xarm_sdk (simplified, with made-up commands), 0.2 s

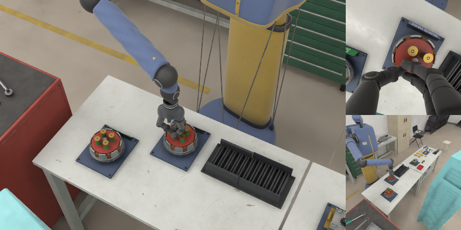R 662 84 124, 0 0 -100, -51 86 0, 0, tips 0 -7 172, 15 3 172, -15 8 175. Base. Camera 1534 888 1749, -46 -42 -79, -65 76 -3
arm.set_servo_cartesian([661.9, 84.4, 123.7, 180.0, 0.2, -149.2])
arm.set_gripper_position(0)
arm.move_thumb(0.0, -7.4, 172.3)
arm.move_index(15.2, 3.3, 172.0)
arm.move_middle(-15.2, 7.5, 174.9)
base.move(0.0, 0.0, 0.0)

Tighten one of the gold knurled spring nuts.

arm.set_servo_cartesian([653.6, 82.7, 113.6, 180.1, -0.6, -173.6])
arm.move_thumb(0.0, -4.8, 171.6)
arm.move_index(15.2, 6.8, 174.8)
arm.move_middle(-15.2, 7.0, 175.2)
base.move(-0.2, 0.1, 0.0)
